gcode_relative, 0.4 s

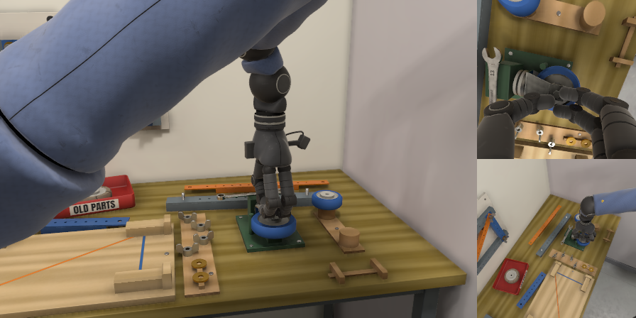R 411 -701 72, -1 0 -100, -100 0 1, 1, tips 0 -14 159, 15 13 161, -15 5 158. Base. Camera -316 -415 434, 91 -28 -30, -30 -95 -2

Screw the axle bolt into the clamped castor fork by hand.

G91 G1 X5.7 Y-2.7 Z-0.3 A-0.4 B-0.3 C-42.5 S0.0
M100 (thumb) 0.0 2.6 -1.0
M100 (index) 0.0 -1.1 -0.8
M100 (middle) 0.0 -1.7 -0.8
